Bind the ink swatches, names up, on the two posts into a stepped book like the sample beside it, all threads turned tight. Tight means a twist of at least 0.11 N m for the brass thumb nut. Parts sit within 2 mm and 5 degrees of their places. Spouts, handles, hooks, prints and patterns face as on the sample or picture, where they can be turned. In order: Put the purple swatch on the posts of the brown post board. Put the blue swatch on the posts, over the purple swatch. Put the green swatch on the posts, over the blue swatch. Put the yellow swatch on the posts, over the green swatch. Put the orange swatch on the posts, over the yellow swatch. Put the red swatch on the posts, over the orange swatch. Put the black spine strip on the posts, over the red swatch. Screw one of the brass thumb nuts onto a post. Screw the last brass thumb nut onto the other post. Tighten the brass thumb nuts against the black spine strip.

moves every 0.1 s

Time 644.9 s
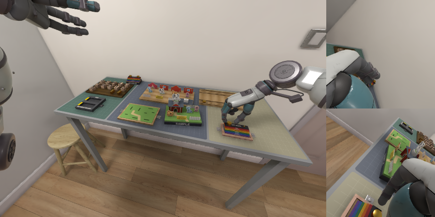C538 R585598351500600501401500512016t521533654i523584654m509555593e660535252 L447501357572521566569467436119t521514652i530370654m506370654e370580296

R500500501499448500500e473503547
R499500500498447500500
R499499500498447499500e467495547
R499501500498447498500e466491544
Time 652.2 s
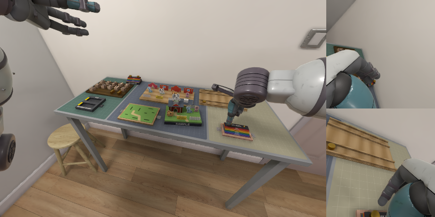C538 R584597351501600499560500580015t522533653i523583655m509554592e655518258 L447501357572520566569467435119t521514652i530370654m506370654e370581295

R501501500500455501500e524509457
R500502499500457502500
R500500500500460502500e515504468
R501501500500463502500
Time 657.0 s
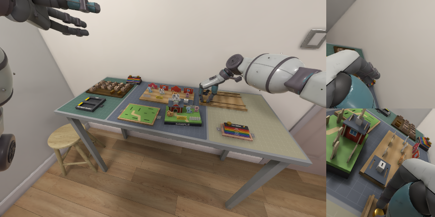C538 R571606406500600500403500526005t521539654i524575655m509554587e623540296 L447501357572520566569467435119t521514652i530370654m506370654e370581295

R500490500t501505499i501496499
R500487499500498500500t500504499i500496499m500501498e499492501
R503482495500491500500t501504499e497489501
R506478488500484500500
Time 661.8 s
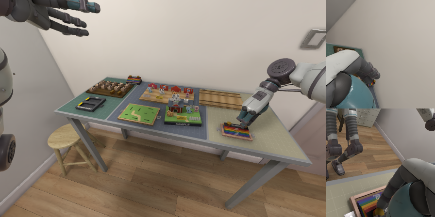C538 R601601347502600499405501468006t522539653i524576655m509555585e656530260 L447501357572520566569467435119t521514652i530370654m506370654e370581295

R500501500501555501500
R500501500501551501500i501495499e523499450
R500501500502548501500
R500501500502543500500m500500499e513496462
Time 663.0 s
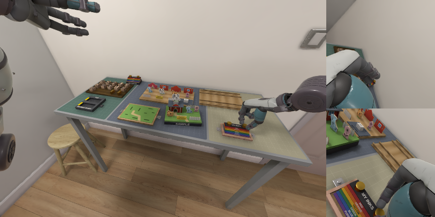C538 R601600347499600499482501598006t522539653i524575655m509555584e669528227 L447501357572520566569467435119t521514652i530370654m506370654e370580295

R500501500501533499500
R500501500501535498500e496495516
R500501500500539498500
R500501500500542498500e488490535
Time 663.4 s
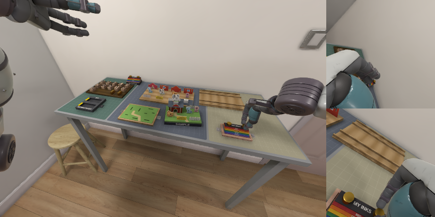C538 R601601347499600500537500593006t522539653i524575655m509555584e667527234 L447501357572520566569467435119t521514652i530370654m506370654e370581295

R500501500499547498500
R500500500499552498500e476490555
R499500500499554498500e472489557
R499500500499555498500
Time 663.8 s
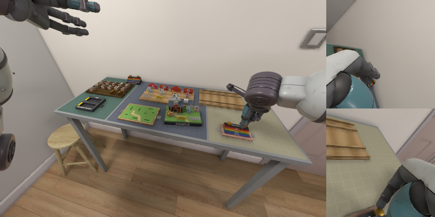C538 R601600347498600501591501540006t522539653i524575655m509555584e659523253 L447501357572521566569467436119t521514652i530370654m506370654e370580295

R499500499498549497500e472500548
R499500499498539497500e474489537 Le501501500
R499501499498524498500e481486524
R500500499498510499500
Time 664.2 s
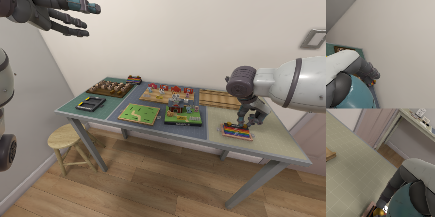C538 R601601347500600501600500492006t522539653i524575655m509555584e650521268 L447502357572520566569467436119t521514652i530370654m506370654e371581295

hold
R500501499t501504499i500496499
Rm500500501
Rt500502500i500498500
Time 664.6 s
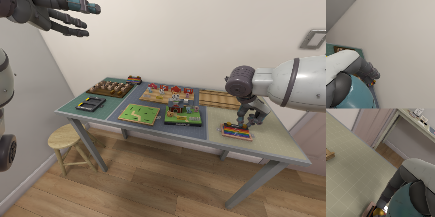C538 R601601347500600500600500492006t522539653i524576655m509555584e649521269 L447502358572520566569467435119t521514652i530370654m506370654e370581295

Rt499500500i501500500m500500499
Rt499499500i501500500m500500499
Rt500499500i500501500
Rt500499500
Rt500498500i499502500
Rt500494500i499507499m500500502
Ri499507499m500499504
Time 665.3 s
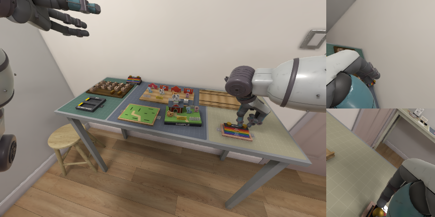C538 R601601347500600500600500492011t522536653i524579655m509555584e649521269 L447502358572520566569467435119t521514652i530370654m506370654e370581295

Rt499497500i499504500m500498505
Rm499500506
R500496500500495500500m499500503
R500492500500487500500m500501503e506494490
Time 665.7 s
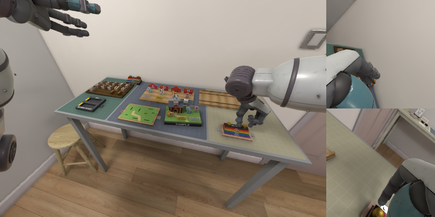C538 R601601347500600499600500495016t521532653i523584655m508554591e649520268 L447502358572520566569467435119t521514652i530370654m506370654e370581295

R500493500500472500500m500501502e514494478
R500496500500457501500e522496464
R501500500500450501500e527503455
R501499500501448502500
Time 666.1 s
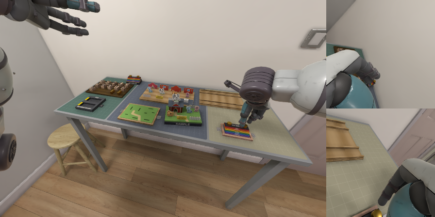C538 R601598347501600499587500549016t521532653i523584655m509554592e657519255 L447501357572520566569467435119t521514652i530370654m506370654e371581296

R500500499501448502500e527510445
R500501499501450502500
R500500500501454502500
R501500500501458502500e512511465
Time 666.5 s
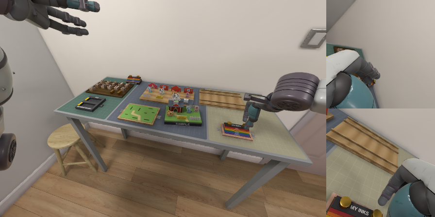C538 R601598347501600499531501595016t521532653i523584655m509555592e666523235 L447501357572520566569467435119t521514652i530370654m506370654e371580296

R501501500501461502500
R501500500500464502500
R500501500500467502500
R500500501500469502500e501500495
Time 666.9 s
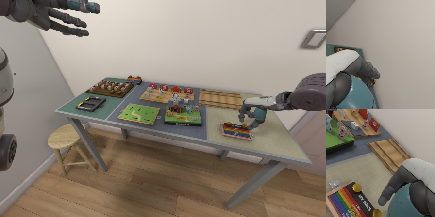C538 R601598347501600499476501597016t521532653i523584655m509555592e669526227 L447501357572520566569467435119t521514652i530370654m506370654e371581296

R501500501500469502500
R500499501500469502500e500510505
R500500500500469502500e500517508
R501501500500469501500
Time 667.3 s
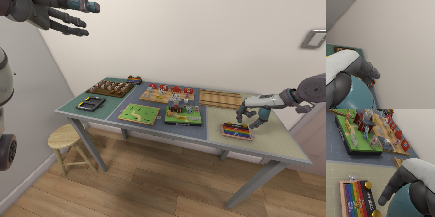C538 R601598347501600500435500576016t521532653i523584655m509555592e669530229 L447501357572520566569467435119t521514652i530370654m506370654e371581296

R500501500499466501500
R499500501499463501500
R499501501499460501500
R500500500499454501500
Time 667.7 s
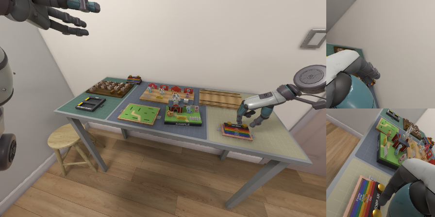C538 R601598347501600501405500531016t521532653i523584655m509555592e666533239 L447501357572520566569467436119t521514652i530370654m506370654e371581296

R500500500498449501500e480504549
R500500501498447500500
R499500501499447500500e473499552
R499500500499447499500e472491547
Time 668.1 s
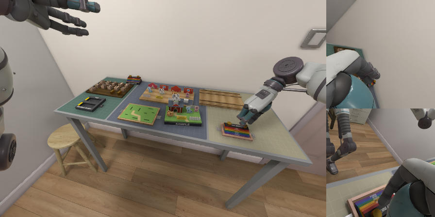C538 R601599347499600501411500455016t521532653i523584655m509555592e657534258 L447501357572521566569467436119t521514652i530370654m506370654e371581295

R500499500499447499500e471490545
R500499500498447499500e473491537
R500502501498452498500
R499504501499465498500e482489522
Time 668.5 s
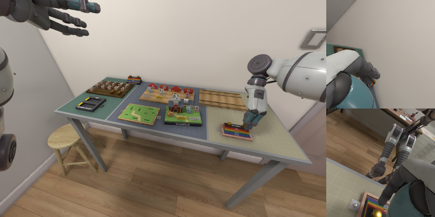C538 R601599347498600501467500406016t521532653i523584655m509555592e647532273 L447501357572520566569467436119t521514652i530370654m506370654e371581295

R499508500499478498500e488487513
R500504500e494489505
R500501500500497499500e498497502
Re499499501
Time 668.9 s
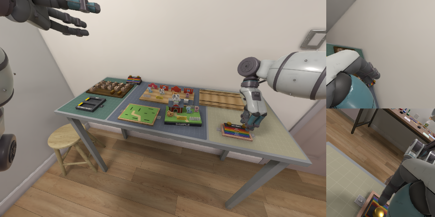C538 R601601347500600500487500401016t521532653i523584655m509555592e644527277 L447501357572520566569467435119t521514652i530370654m506370654e371581296

hold
hold
R500501499t500503500i500496500
Rt500507500i501494500
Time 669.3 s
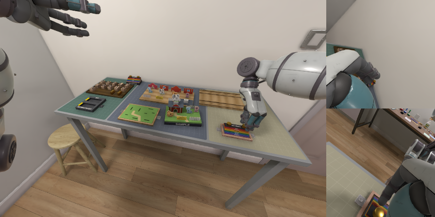C538 R601601347500600500487500401015t521533653i523583655m509555592e644528277 L447502357572520566569467435119t521514652i530370654m506370654e371581295

Rt500506500i501494500
Rt500505500i501494500
Rt500505500i500495500
Rt500503499i500497499
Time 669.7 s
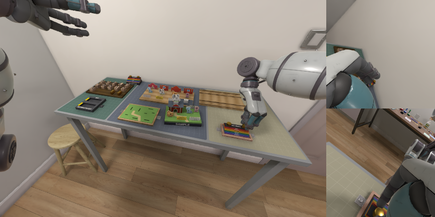C538 R601601347500600500487500401007t521539654i524577656m508555593e644528277 L447502357572520566569467435119t521514652i530370654m506370654e370581295

R500500500500504500500i500497498m500500497
R500501500500517500500t500503498m500499496
R500501500500531500500e511504487
R501501500500543500500m500500496
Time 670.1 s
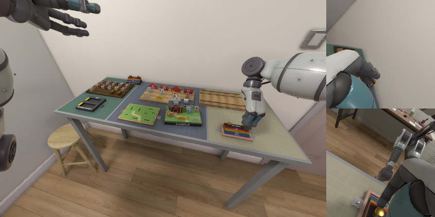C538 R601601347501600500463500407006t521539653i524576654m509554589e646529274 L447502357572520566569467435119t521514652i530370654m506370654e371581295

R500500500500551500500i501497499e523503469
R501500499501555500500m500500497
R500500499501556501500m500500498e530503453
R500500499501556501500
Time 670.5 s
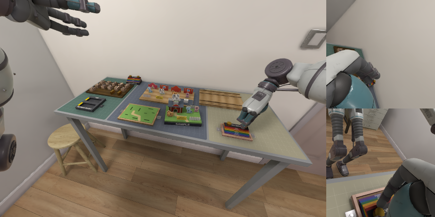C538 R601601347502600499408501462006t521539653i524576654m509554585e657530259 L447501357572520566569467435119t521514652i530370654m506370654e371581296

R500500500501554501500e526499448
R500499500502550501500
R500500499502547501500e517497454
R500500499501542501500t502504500i500497500m500500499
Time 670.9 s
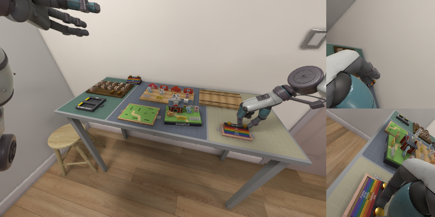C538 R601601347501600499407501537006t521539653i524576654m509554585e666529239 L447501357572520566569467435119t521514652i530370654m506370654e370581296

R500500500501536500500
R500500500501533500500e506493477
R499500500502532500500
R499500499501531499500
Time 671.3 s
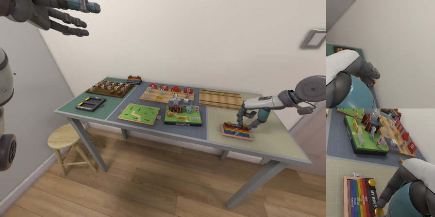C538 R601601347500600499438501578006t521539653i524576655m509554584e668527229 L447501357572520566569467435119t521514652i530370654m506370654e371581295

R499501499501530499500e503504490
R500501500501530499500e503509493
R500501500501531499500
R500500500501532499500
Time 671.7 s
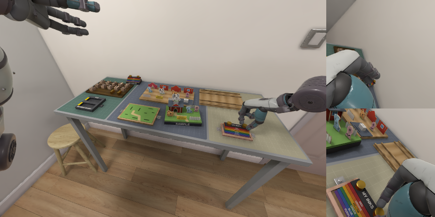C538 R601600347499600499479501598006t521539653i524576655m509554584e669528227 L447501357572520566569467435119t521514652i530370654m506370654e370580296

R499499500501533499500
R499500501500535498500
R500500501500540498500e491491529
R500500500500543498500
